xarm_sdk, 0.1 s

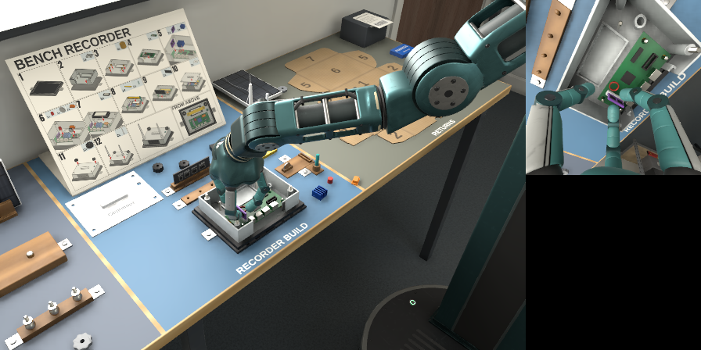R 421 -424 846, -3 -1 -100, -3 100 -1, 34, tips 0 -40 152, 17 10 153, -14 8 150. Base. Camera 846 69 1486, -54 -54 -65, -71 70 1
arm.set_servo_cartesian([420.8, -423.5, 845.8, -179.7, -1.5, -178.6])
arm.set_gripper_position(196)
arm.move_thumb(0.0, -40.1, 152.2)
arm.move_index(17.3, 10.0, 152.6)
arm.move_middle(-13.9, 8.0, 150.3)
base.move(0.0, 0.0, 0.0)

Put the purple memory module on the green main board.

arm.set_servo_cartesian([421.4, -422.2, 845.6, -179.7, -1.5, -178.5])
arm.set_gripper_position(187)
arm.move_thumb(0.0, -40.2, 152.2)
arm.move_index(13.1, 8.3, 152.6)
arm.move_middle(-14.3, 8.5, 153.4)
base.move(0.1, 0.0, 0.0)
